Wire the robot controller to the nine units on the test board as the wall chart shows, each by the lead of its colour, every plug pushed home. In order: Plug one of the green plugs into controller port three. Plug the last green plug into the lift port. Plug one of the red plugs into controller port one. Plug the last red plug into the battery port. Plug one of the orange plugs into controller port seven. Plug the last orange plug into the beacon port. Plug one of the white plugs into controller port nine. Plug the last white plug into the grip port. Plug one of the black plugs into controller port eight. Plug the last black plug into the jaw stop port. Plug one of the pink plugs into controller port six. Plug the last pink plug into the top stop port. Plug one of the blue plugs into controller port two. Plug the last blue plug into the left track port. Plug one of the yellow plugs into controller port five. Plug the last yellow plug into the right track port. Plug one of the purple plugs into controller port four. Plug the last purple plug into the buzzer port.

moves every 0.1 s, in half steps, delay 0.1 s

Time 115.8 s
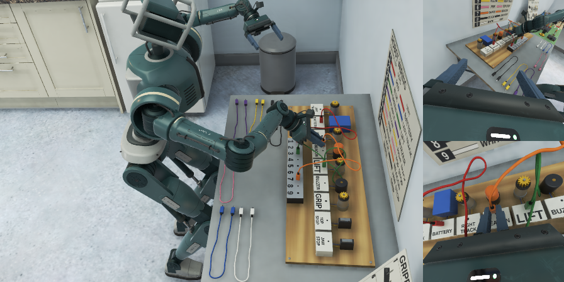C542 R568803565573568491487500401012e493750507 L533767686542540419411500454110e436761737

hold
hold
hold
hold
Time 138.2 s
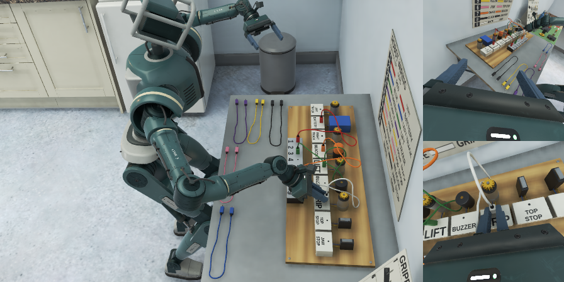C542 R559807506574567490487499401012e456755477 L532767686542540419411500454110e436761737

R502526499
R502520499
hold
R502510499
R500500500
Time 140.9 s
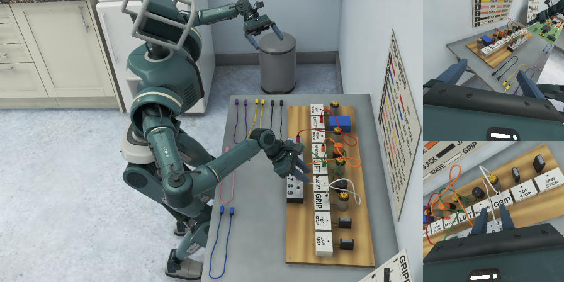C542 R543785514562578494471515405027e449747474 L533767686542540419411500454110e436761737

R450500600531524525500
R464508607531524523500
R480510611529524523500e578504535
R491512614529524523500e584504544
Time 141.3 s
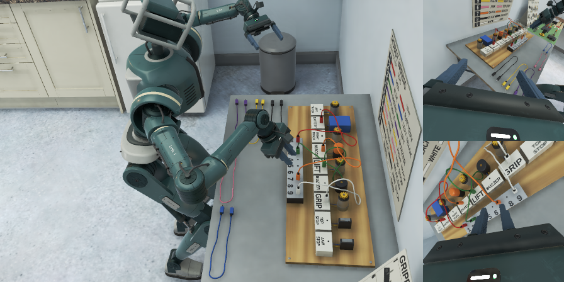C542 R534785534548588502452528417027e458747477 L533767686542540419411500454110e436761737

R499514614529524523500
R503514613531524523500
R503514613531524523500
R503512613531524523500
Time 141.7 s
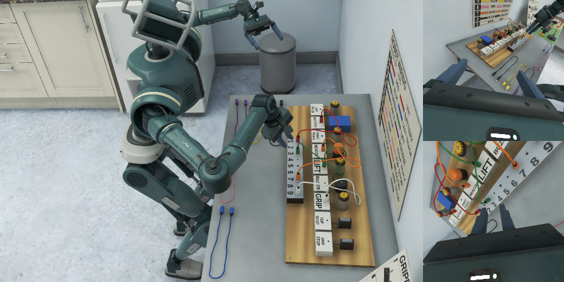C542 R535788557534593514433535434027e475749487 L533767686542540419411500454110e436761737

R503514613531524523500
R502514611530522521500
R502514611530522521500
R503512613530524521500
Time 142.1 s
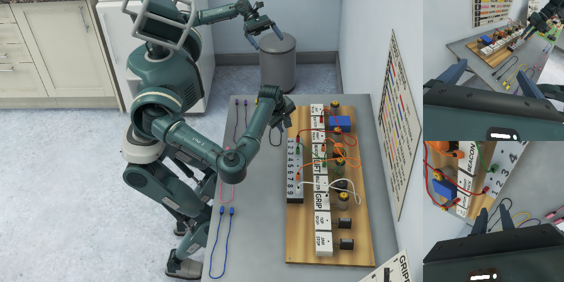C542 R536791581523593530418535454027e487754499 L533767686542540419411500454110e436761737

R503512613528524521500
R503512613528524521500
R503512613530524521500
R504512611530524521500
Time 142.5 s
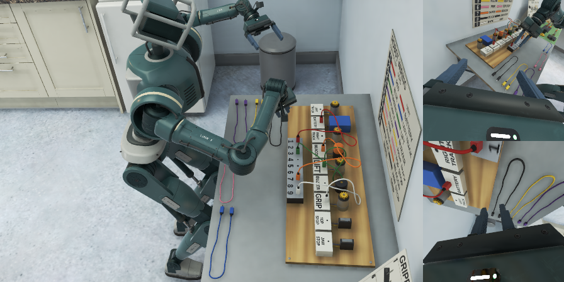C542 R537793604515588546407528477027e495760513 L533767686542540419411500454110e436761737

R504514611530524521500
R504512611530524521500
R504520609530524521500
R505532598530524521500
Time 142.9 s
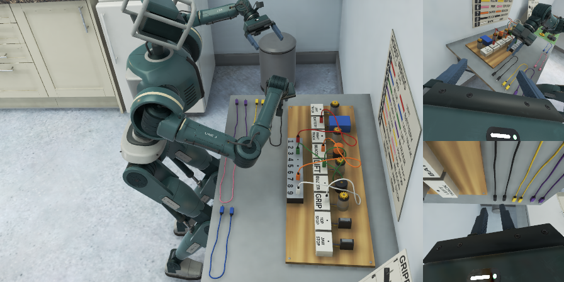C542 R538797630511577563401514501027e498770531 L533767686542540419411500454110e436761737

R504548571527522518500
R502562531523518515500
R502556501515512509500
hold
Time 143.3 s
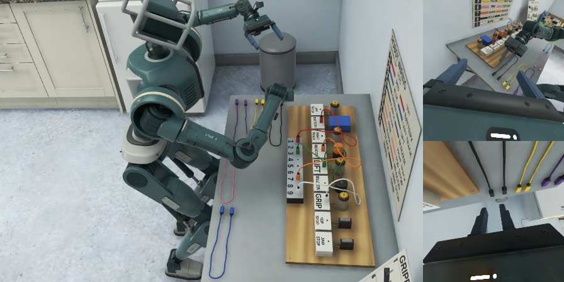C542 R538807639512568573401502514027e495778537 L533767686542540419411500454110e436761737

R501506498
hold
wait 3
R501502502
hold
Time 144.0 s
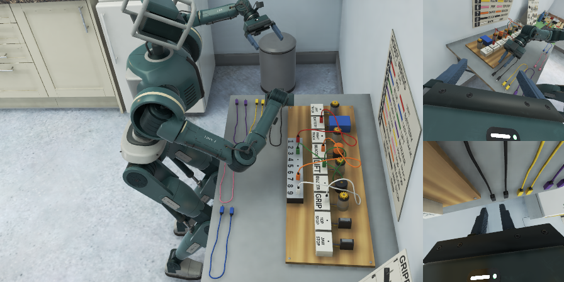C542 R539809639512567574401501515027e494781536 L533767686542540419411500454110e436761737

hold
hold
R505518536499496502503
R512536567499492502500
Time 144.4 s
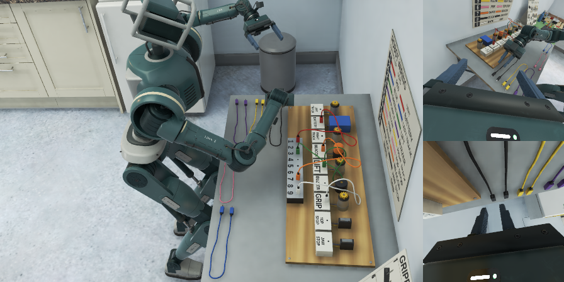C542 R539809639512567574401501515027e494781536 L533767686542540419411500454110e436761737

R510542568500492500496
R504536540
R502528516
R502522506
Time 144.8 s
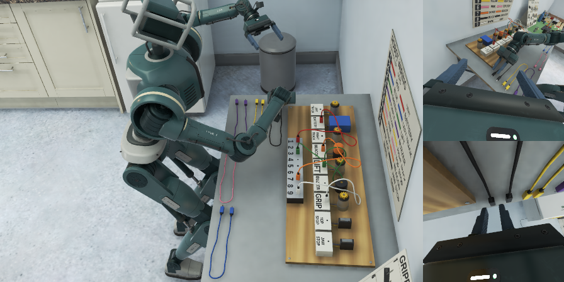C542 R541817650508567574401500511025e494782549 L533767686542540419411500454110e436761737

R501516502
R501508502
hold
R500500500
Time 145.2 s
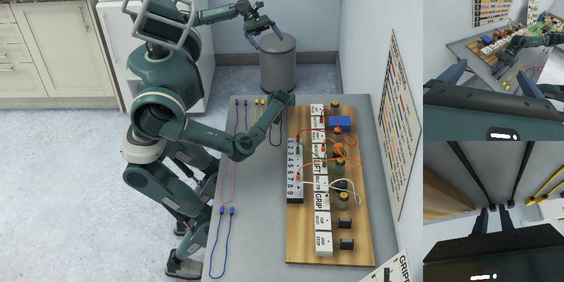C542 R541820651509567574401501511025e494783550 L533767686542540419411500454110e436761737

R500500500500500500475
hold
hold
hold
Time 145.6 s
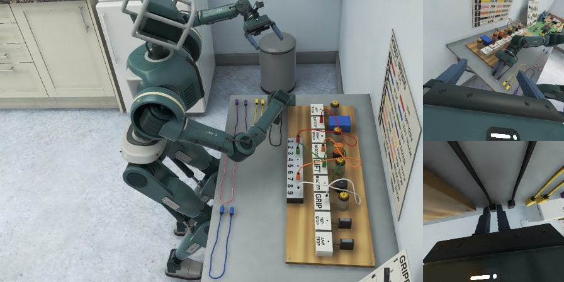C542 R541820651509567574401501511013e494783550 L533767686542540419411500454110e436761737

hold
hold
R498478501498498499500
R498456499493496496500
R493432489487490489500
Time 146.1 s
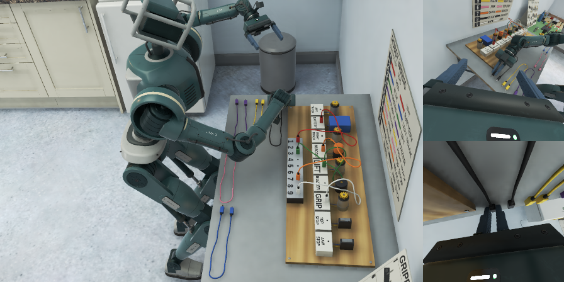C542 R541819651508567574401501510012e494782550 L533767686542540419411500454110e436761737

R489424474482482486500
R482420449476478481500
R475426430474476480500
R472430418472476480500
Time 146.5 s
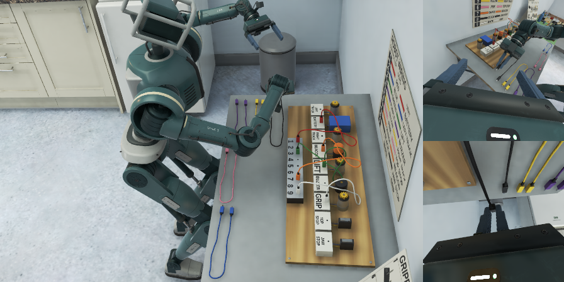C542 R538802644509576564401514497012e500769542 L533767686542540419411500454110e436761737

R472432416472476480500
R471432415472476480500
R471436415472476480500
R476446407474476480500
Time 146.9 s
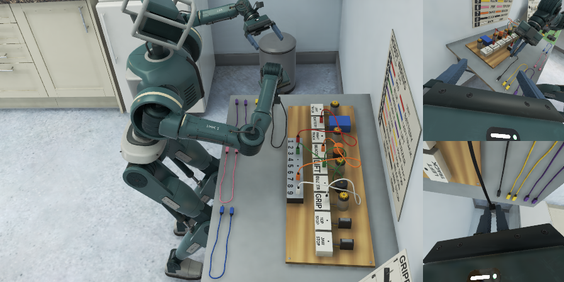C542 R532789629510585552405524479012e502760533 L533767686542540419411500454110e436761737

R478458400472474480500
R482476393472474480500
R484494391472476480500
R486506386472476480500
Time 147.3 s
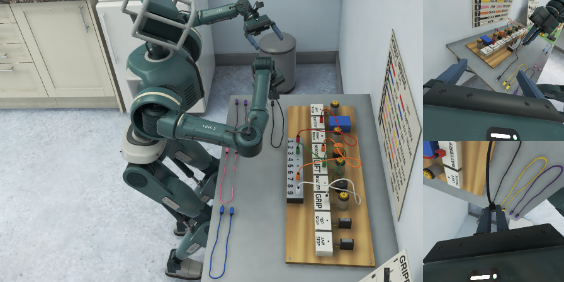C542 R527780610516592537415531458012e500750521 L533767686542540419411500454110e436761737

R489508387472476480500
R489508387474476480500
R489510387474476480500
R489510387472476480500
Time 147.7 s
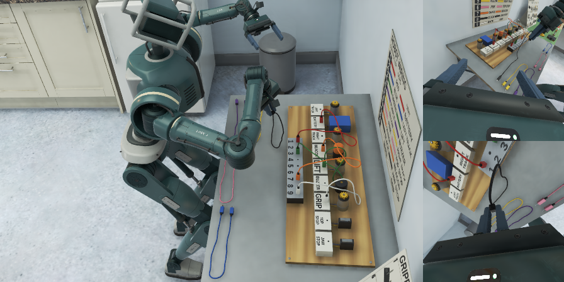C542 R524781586525594522428533439012e492747505 L533767686542540419411500454110e436761737

R489508387472476480500
R491508387474476478500
R491510387474478478500
R496510389472478480500
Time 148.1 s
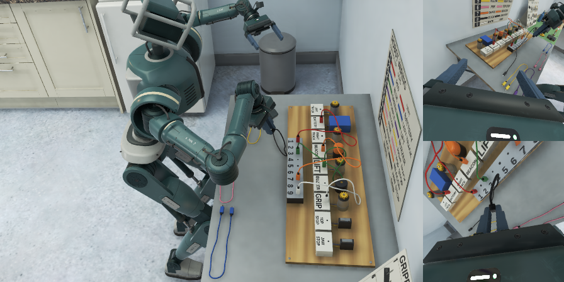C542 R522783563536593509446529421012e478745489 L533767686542540419411500454110e436761737

R506508391472478480500
R531510397474476480500
R555512409474476480500
R573518425474478480500
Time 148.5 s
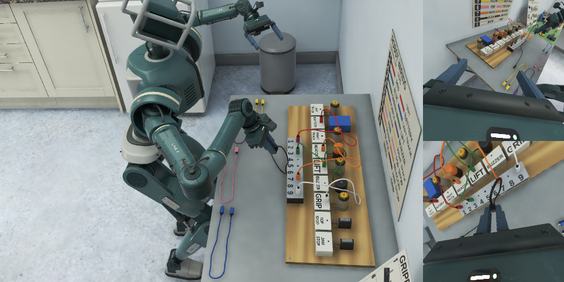C542 R523785541549587499463519409012e459745477 L533767686542540419411500454110e436761737

R581524437474478478500
R562540453476480481500
R537552469481484484500
R517554485486488487500
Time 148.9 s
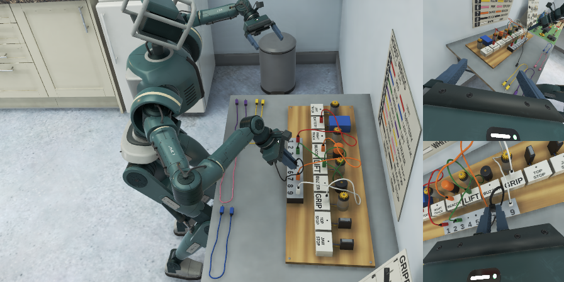C542 R537790527560579492480506402012e455747476 L533767686542540419411500454110e436761737

R505548495489490490500
R498540499
R498530499
R498518501
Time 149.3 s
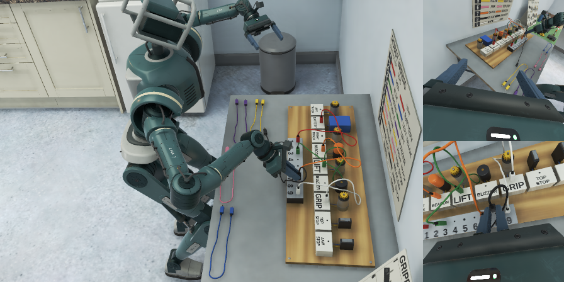C542 R539800525566574490487499401012e453751476 L533767686542540419411500454110e436761737

hold
hold
hold
R500506500
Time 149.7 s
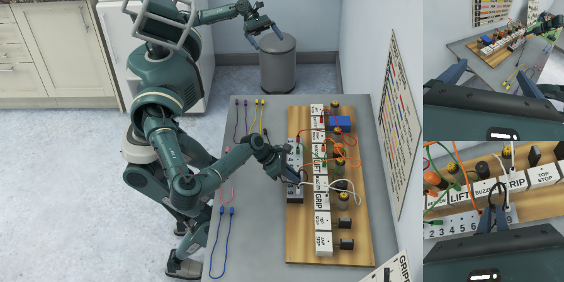C542 R539802525566574491487499401012e453752476 L533767686542540419411500454110e436761737

R499514502
R499518502
R500514500
R500512500
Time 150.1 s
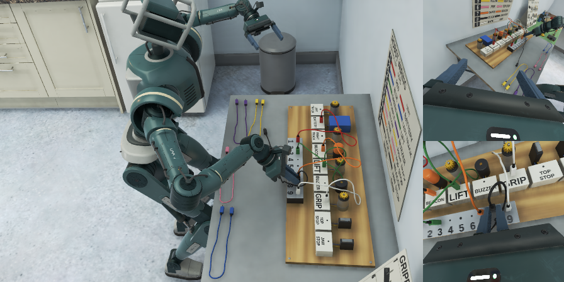C542 R539804525566574491487499401012e453753476 L533767686542540419411500454110e436761737

R500512500
hold
R502506499502500499500
hold
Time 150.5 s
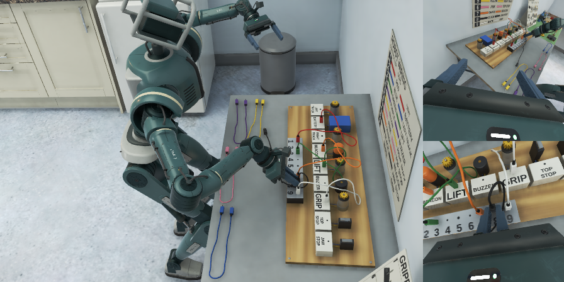C542 R539806525566574490487499401012e453753476 L533767686542540419411500454110e436761737

hold
R502512499
R501522502
R501526502e504500501
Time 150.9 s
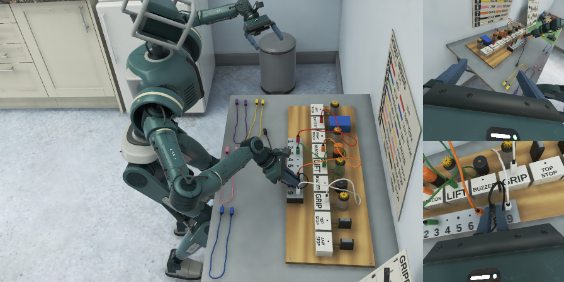C542 R539807525566574491487499401012e453754476 L533767686542540419411500454110e436761737

R502528499e505504503
R502522499e505504503
R502518499
R502508499
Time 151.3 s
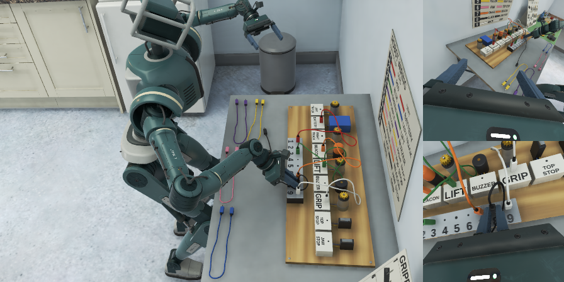C542 R539808525568573490487499401012e453754476 L532767686542540419411500454110e436761737

R500500500
R500498500
hold
hold
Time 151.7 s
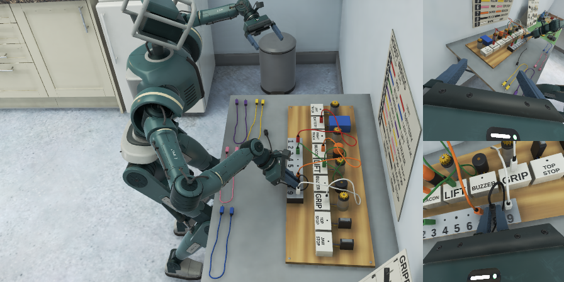C542 R539808525567574491487499401012e453753476 L533767686542540419411500454110e436761737

hold
R500496500
hold
hold
